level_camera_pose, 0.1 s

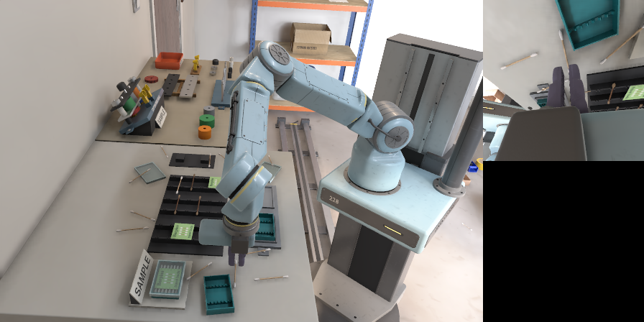R 24 599 561, 0 100 0, -100 0 2, 7. Camera 639, 3 54 84, 100 -5 0
R506650390500600500400500502007

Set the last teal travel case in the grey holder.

R506647387500600500400500498047
